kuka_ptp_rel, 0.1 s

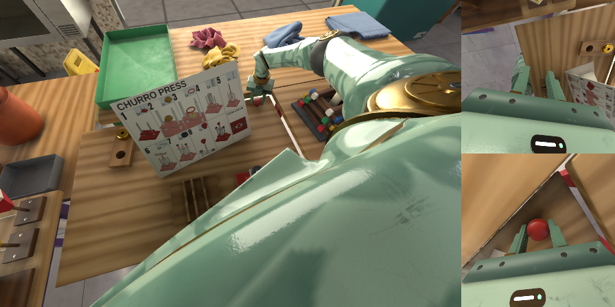R joints 71 50 -103 45 -97 66 -151, 492 -521 12, 0 -1 -100, -81 -59 1, 40. L joints 138 60 -124 118 141 -102 125, 398 295 353, -1 0 -100, 67 -74 0, 33. Torso joints 368. Base. Head -39 62. Camera 106 -40 613, 36 -30 -88, -63 -78 0

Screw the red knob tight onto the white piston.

R: GRIP(30.2)
